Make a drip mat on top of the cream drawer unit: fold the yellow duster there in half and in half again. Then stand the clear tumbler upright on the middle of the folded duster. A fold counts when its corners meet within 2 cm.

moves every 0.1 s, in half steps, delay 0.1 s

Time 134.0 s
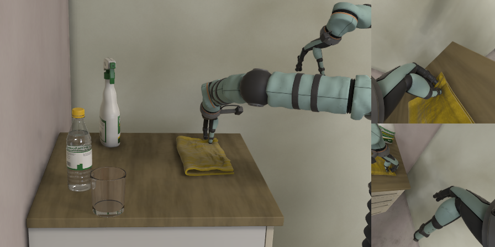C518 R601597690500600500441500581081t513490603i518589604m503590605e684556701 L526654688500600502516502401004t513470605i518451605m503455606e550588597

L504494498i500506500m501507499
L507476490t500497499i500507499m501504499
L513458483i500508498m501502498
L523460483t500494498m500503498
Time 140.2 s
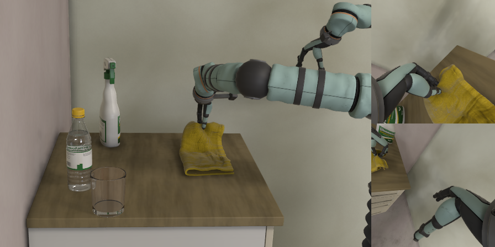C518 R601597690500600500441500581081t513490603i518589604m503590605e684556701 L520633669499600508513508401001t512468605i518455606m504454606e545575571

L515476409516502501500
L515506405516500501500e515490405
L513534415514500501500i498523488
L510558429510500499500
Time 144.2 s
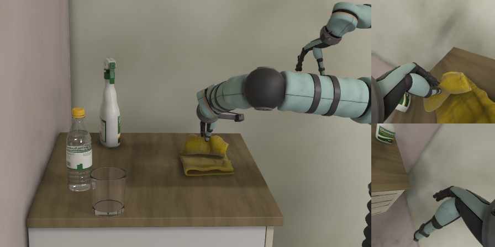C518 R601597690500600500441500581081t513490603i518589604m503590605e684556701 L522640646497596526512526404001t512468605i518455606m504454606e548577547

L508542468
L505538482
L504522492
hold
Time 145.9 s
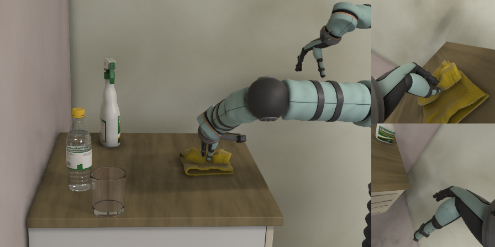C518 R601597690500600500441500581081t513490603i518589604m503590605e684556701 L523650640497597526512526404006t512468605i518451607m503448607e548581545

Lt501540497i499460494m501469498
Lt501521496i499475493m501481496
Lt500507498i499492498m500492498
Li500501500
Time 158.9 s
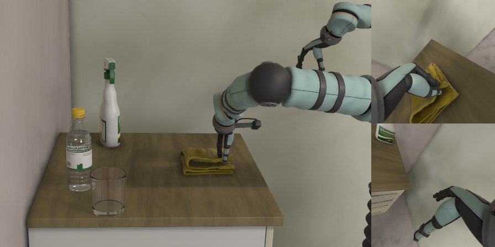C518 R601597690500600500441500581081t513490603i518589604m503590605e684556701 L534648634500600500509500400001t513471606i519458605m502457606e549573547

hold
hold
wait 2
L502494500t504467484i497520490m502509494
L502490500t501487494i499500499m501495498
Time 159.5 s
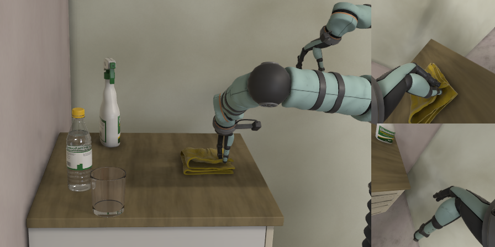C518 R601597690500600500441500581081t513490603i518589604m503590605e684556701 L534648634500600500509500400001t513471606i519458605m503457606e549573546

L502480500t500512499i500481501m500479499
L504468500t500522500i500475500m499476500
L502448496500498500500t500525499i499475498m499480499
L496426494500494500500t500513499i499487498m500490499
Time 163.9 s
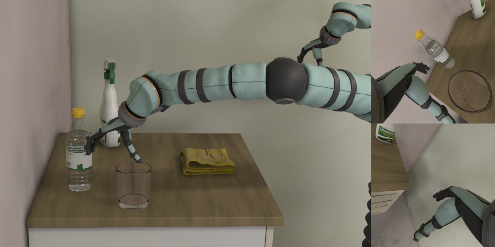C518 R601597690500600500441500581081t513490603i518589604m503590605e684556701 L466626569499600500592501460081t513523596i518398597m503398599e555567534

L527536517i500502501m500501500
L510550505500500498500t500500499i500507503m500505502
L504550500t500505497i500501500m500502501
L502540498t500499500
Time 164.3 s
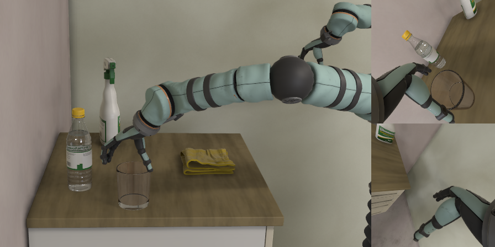C518 R601597690500600500441500581081t513490603i518589604m503590605e684556701 L472634573500600500592500460081t513518599i518405601m503403601e557567532

L504518498t500492503i500503501m500502500
Lt500484506i499510504m500505501
L504496502t500491503i500506502m500502500
Lt501505498i500494498m500497500
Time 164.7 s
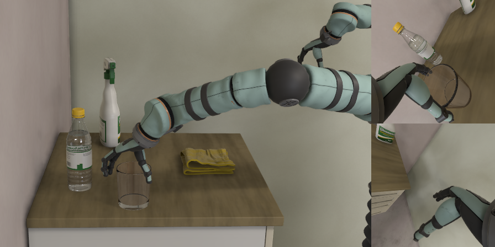C518 R601597690500600500441500581081t513490603i518589604m503590605e684556701 L472639573500600500592500460081t512514600i518410602m504406602e556569533

Lt501507498m500496500
Lt502506498i500494498
L504496502
L512494505
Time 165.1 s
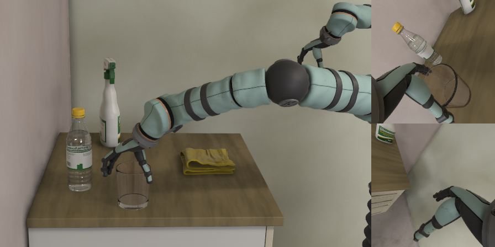C518 R601597690500600500441500581081t513490603i518589604m503590605e684556701 L472640573500600500592500460081t512519599i518405601m503404602e555569533

L517494509
L517496511t500499501
L515496511t499498501
hold
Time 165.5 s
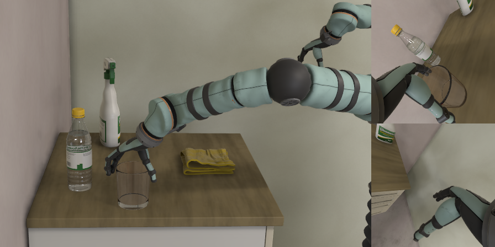C518 R601597690500600500441500581081t513490603i518589604m503590605e684556701 L474639575500600500592500460081t513519599i518405601m503403602e556568532

Lt500499500
hold
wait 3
L504494498
hold
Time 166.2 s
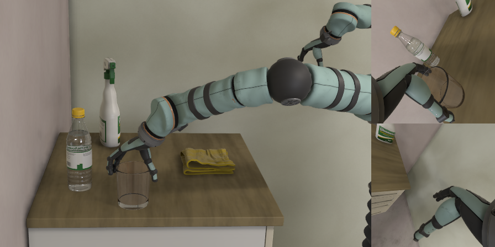C518 R601597690500600500441500581081t513490603i518589604m503590605e684556701 L475639575500600500592500460081t513517600i518405601m503403602e556568532

L504496500
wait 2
L504496500t500499501i500502501m500503501
Lt500494504i500507504m500508504
Lt500489505i500511504m500513503
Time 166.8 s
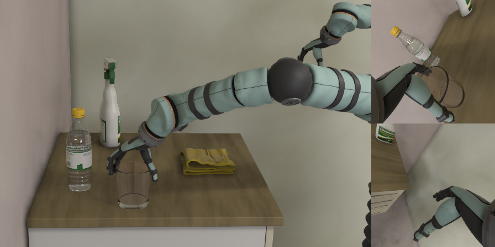C518 R601597690500600500441500581081t513490603i518589604m503590605e684556701 L475639575500600500592500460081t513517600i518406601m503405602e556568532

Lt500487504i500500499m500512502
Lt500492503i500504502m500499500
Lt500484504i500510504m500498500
Lt500476504i499521506m500504501
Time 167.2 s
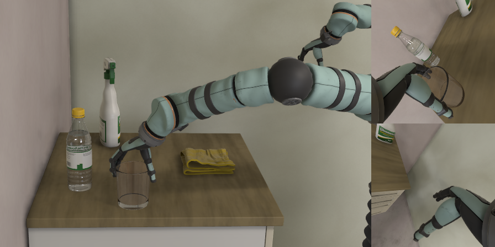C518 R601597690500600500441500581081t513490603i518589604m503590605e684556701 L475639575500600500592500460081t513512603i518405602m503413605e556568532

Lt501472504i499525506m500507501
Lm500505500
Lt501475503i499521505m500504500
Lm500504500
hold
L504498500
L504486500
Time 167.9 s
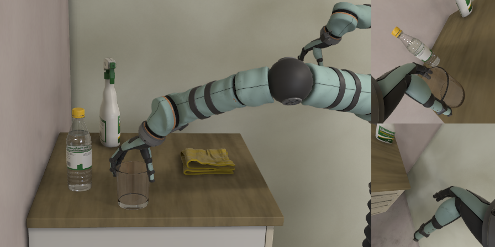C518 R601597690500600500441500581081t513490603i518589604m503590605e684556701 L475639575500600501592501460081t512509604i518408603m503416605e557568532

L504470502
L508450508
L515434513
L526436531
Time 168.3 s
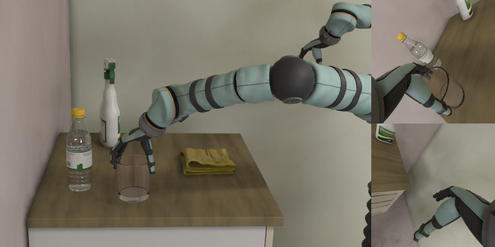C518 R600597690500600500441500581081t513490603i518589604m503590605e684556701 L476632576500600500592500460081t512508604i518408603m503416605e558566531

L539448552
L548466566
L552484573
L554494577
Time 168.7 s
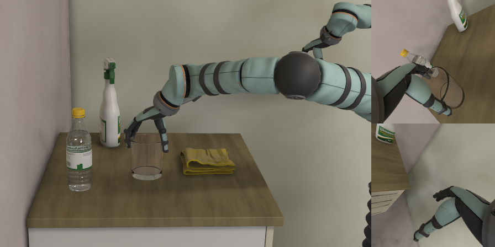C518 R601597690500600500441500581081t513490603i518589604m503590605e684556701 L486624590500600500592500460081t512508604i518408603m503416605e559564529

L554496575t502476503i498520505
L554494575
L556494575
L556494575
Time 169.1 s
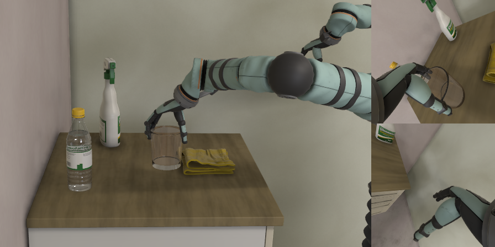C518 R601597690500600500441500581081t513490603i518589604m503590605e684556701 L496624605500600500592500460081t513508604i518407602m503416605e557565532

L554494577e478502541
L554496577
L556494575
L554494573
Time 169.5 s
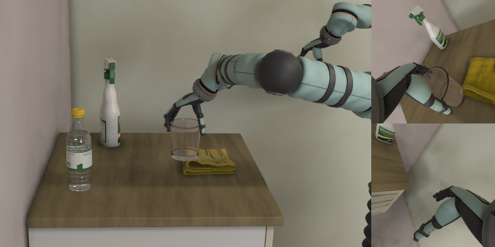C518 R601597690500600500441500581081t513490603i518589604m503590605e684556701 L508624622500600500592500460081t513508604i518407602m503416605e553565541

L554494575
L552500571t500477503i499522505
L548510564
L534524544e489508549
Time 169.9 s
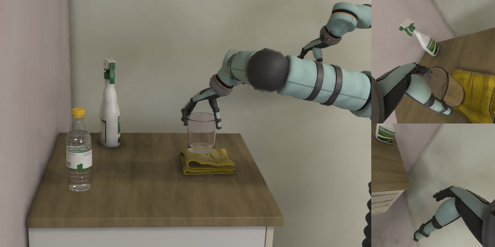C518 R601597690500600500441500581081t513490603i518589604m503590605e684556701 L519625638500600500592500460081t513508604i518408603m503416605e549567553

L519536523
L510534507
L506526500
L504514498
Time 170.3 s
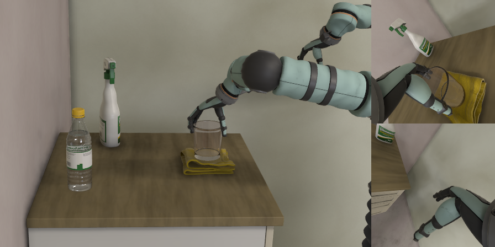C518 R601597690500600500441500581081t513490603i518589604m503590605e684556701 L522633643500600500592500460081t513508604i518409603m503416605e547569560

hold
Lt499477503m501505501
hold
hold
Lt500488502i499511503m500503500
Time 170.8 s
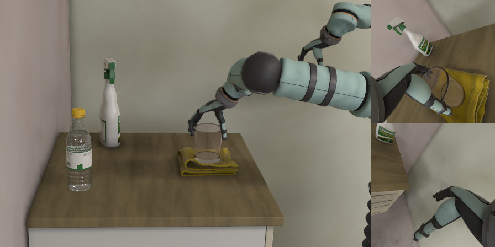C518 R601597690500600500441500581081t513490603i518589604m503590605e684556701 L522634642500600500592500460081t512508604i518409603m503416606e547570560

Lt501499501i500501501m500500499
Lt501500500i500499499m500499499
L504496500t501500500i500499499m500498500
Lt500497501i500501500m500497501
Lt500496502i500500499
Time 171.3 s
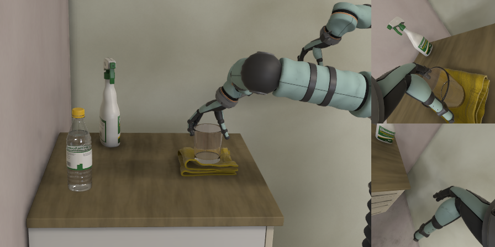C518 R601597690500600500441500581081t513490603i518589604m503590605e684556701 L522634642500600500592500460081t513517600i518403601m503414605e547570560

Lt500501499i500496495m500491496
Lt500503497i500495494
Li500494493
Lt500501499i500498499m500497499
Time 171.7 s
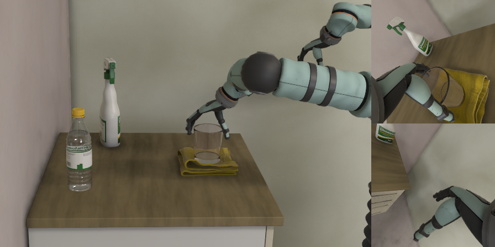C518 R601597690500600500441500581081t513490603i518589604m503590605e684556701 L522634642500600500592500460081t513517600i518400597m503406602e547570560

L502486500i500502502
L502464500i500505504
L504442498i500505504
L504426498
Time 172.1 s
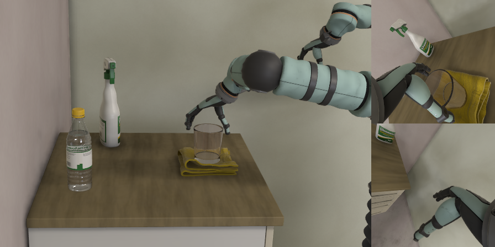C518 R601597690500600500441500581081t513490603i518589604m503590605e684556701 L522630642500600500592500460081t513518599i518402598m503404602e547569560

L504422500
L504430500
L504448500
L502474500
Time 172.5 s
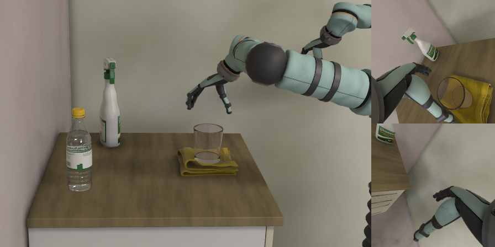C518 R601597690500600500441500581081t513490603i518589604m503590605e684556701 L523614642500600500592500460081t513518599i518404600m503404602e549564557

hold
hold
hold
L504526502
L504554502
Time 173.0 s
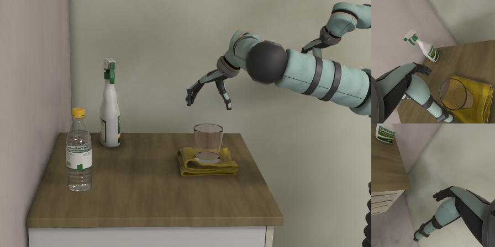C518 R601597690500600500441500581081t513490603i518589604m503590605e684556701 L522614642500600500592500460081t513518599i518404600m503404602e548565558

L504566500
L504566500
L504560500e495516512
L504548500
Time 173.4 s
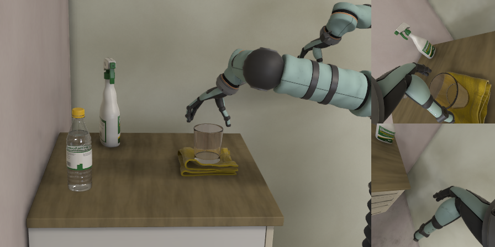C518 R601597690500600500441500581081t513490603i518589604m503590605e684556701 L522629643500600500592500460081t513518599i518404600m503404602e547569560

L504524500
hold
hold
hold
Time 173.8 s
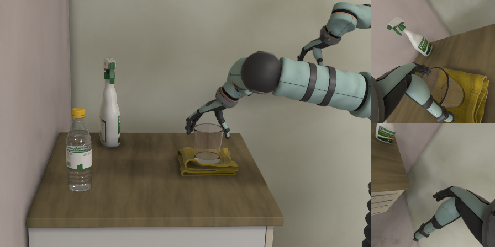C518 R601597690500600500441500581081t513490603i518589604m503590605e684556701 L523634643500600500592500460081t513518599i518404600m503404602e547570560

Lt500496502i500507504m500506503
Lt500491504i500512505m500512503
Lt500490505i500514504m500513503
Lt500495502i500501500m500506501
Lt500493501i499502501m500498500
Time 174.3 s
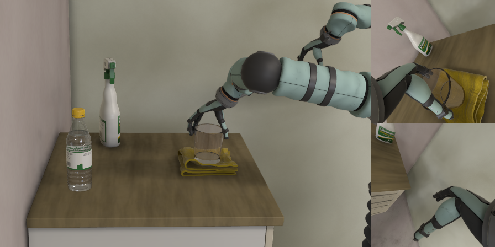C518 R601597690500600500441500581081t513490603i518589604m503590605e684556701 L523634643500600500592500460081t513514602i518413604m503414605e547570560

Lt501482504i499509503m500499500
Lt501473505i499519504m500504500
Lt501476505i499521505
Lt501478507i499518504m500508501
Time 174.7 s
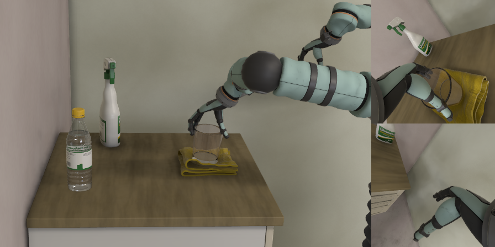C518 R601597690500600500441500581081t513490603i518589604m503590605e684556701 L523633643501600500592500460081t512512601i518413605m503415605e547570560

Lt501483505i500511503m500506501
Lt501484503i500513503
Lt501481503
Lt501480503i499515502
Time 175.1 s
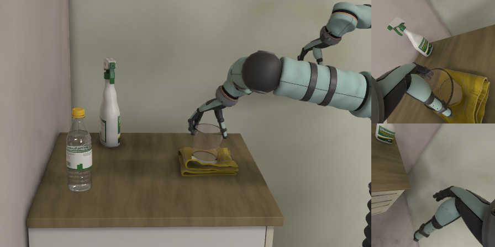C518 R601597690500600500441500581081t513490603i518589604m503590605e684556701 L522633643500600500592500460081t512511603i518414605m503418606e547570560

Lt501479503i499516502m500505500
L504500498t501478503
L504496498t501477503m501506500
L504494498t501476503i499515502m501507500
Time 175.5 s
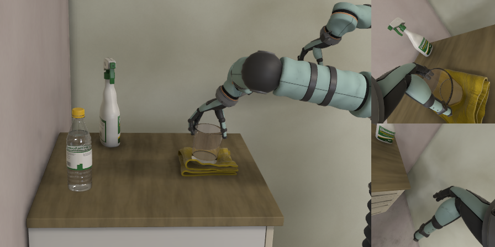C518 R601597690500600500441500581081t513490603i518589604m503590605e684556701 L522633643500600500592500460079t513509603i518416605m503417606e547570560

L502494498i499516503
L502494496500498500500t501474503i499517503m500508500
L500494492500496500500
L499496490500494500500
